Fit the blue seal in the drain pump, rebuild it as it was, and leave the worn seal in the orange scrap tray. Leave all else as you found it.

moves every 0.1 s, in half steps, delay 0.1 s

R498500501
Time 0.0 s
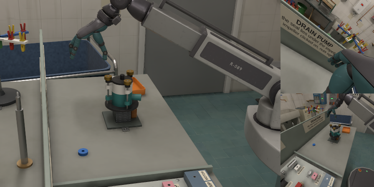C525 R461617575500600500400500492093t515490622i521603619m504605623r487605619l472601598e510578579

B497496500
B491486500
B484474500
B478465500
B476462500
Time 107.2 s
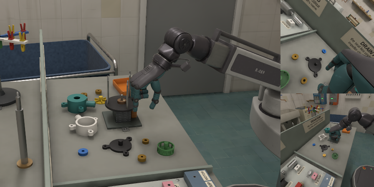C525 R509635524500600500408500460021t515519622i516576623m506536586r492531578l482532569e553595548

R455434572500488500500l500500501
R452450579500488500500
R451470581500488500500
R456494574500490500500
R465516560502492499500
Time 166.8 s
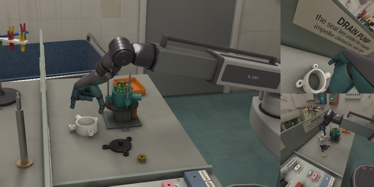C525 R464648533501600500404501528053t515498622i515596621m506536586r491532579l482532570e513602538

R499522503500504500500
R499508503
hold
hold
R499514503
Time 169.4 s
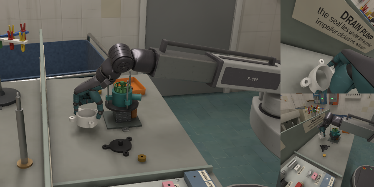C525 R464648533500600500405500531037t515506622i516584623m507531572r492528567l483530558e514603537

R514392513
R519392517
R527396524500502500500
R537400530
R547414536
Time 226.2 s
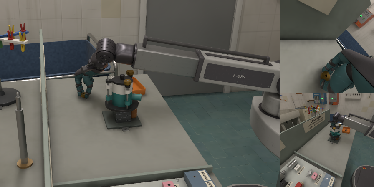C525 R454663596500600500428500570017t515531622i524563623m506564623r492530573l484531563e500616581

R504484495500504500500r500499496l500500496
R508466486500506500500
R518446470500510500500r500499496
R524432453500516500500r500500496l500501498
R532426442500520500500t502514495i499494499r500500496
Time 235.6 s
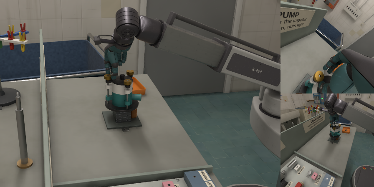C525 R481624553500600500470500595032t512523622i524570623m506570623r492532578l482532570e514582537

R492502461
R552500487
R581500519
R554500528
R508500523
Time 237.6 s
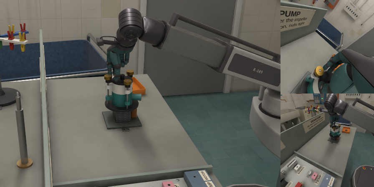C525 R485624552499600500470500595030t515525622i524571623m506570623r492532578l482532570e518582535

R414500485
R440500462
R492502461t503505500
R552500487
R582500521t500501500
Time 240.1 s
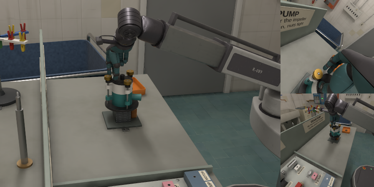C525 R483624554500600500470500595029t515525622i524570623m506570623r492532578l482532570e518582537

R440502462
R490502460t505505499
R551500486
R581498519
R556500531
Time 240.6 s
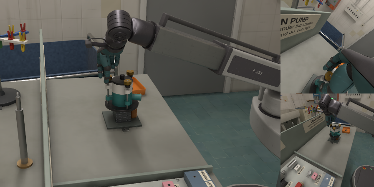C525 R480624548500600500470500595032t515525622i524571623m507575624r492532578l482532570e511582531

R508500523
R487500514
hold
hold
hold
R499486503
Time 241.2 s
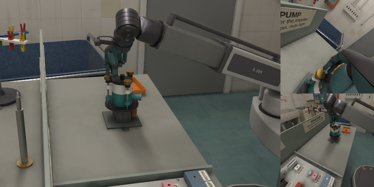C525 R483624551500600500470500595029t515525622i524570623m506570623r492532578l482532570e516582535

R499470503t500498500i500502500m500502500
R502460504500496500500t500495500i500505500m500505500
R506456503500492500500t500491500i500508500m500509500
R519456506500484500500t500489500i500510500m500510500
R531454510500476500500t500488500i500511500m500511500
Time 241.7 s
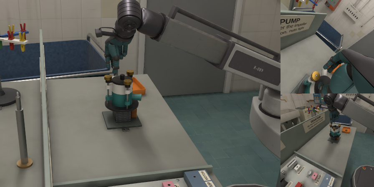C525 R484616552500600500467500594038t515521622i524574623m506574623r492532578l482532570e518576536

R541452512500470500500t500488500i500511499m500511500
R545450512500468500500t499491500i500509499m500509500
R549452514500466500500
R547456515500466500500
R544462514500470500500t500499500
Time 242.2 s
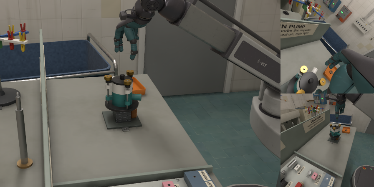C525 R495603554500600500443500582068t515506622i524589622m506589623r492532578l482532570e534565542

R541468512500476500500
R530482509499482498500
R517494507499488498500
R507500505
hold
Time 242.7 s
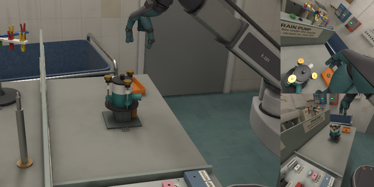C525 R505596556500600500427500568069t515505622i524590622m506590623r492532578l482532570e546560548

R498502501500500500500
hold
hold
hold
hold
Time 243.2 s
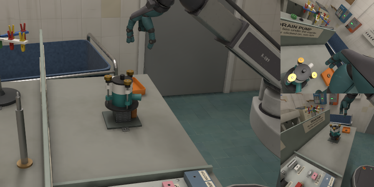C525 R505596557500600500426500568069t515505622i524590622m506590623r492532578l482532570e547560549

hold
hold
hold
hold
hold
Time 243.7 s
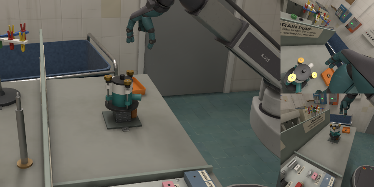C525 R505596557500600500426500568069t515505622i524590622m506590623r492532578l482532570e547560549

done
